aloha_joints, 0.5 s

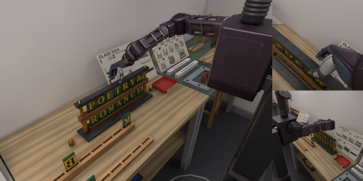R joints 85 14 -105 91 44 -57 95, 554 88 226, 1 22 -97, 100 8 3, 41, tips 12 12 104, 17 66 105, 4 66 105, -11 66 102, -23 68 92. Torso joints 849. Base. Camera -36 652 729, 51 -64 -58, -78 -62 -1
[1.486, 0.244, -1.828, 1.582, 0.771, -0.998, 1.658, 0.51, 0.012, 0.012, 0.104, 0.017, 0.066, 0.105, 0.004, 0.066, 0.105, -0.011, 0.066, 0.102, -0.023, 0.068, 0.092, 0.849, 0.000, 0.000, 0.000]

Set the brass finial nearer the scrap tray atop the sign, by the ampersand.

[1.501, 0.248, -1.818, 1.595, 0.788, -1.011, 1.650, 0.66, 0.013, 0.003, 0.105, 0.018, 0.077, 0.106, 0.004, 0.073, 0.106, -0.011, 0.054, 0.097, -0.022, 0.062, 0.092, 0.849, 0.000, 0.000, 0.000]
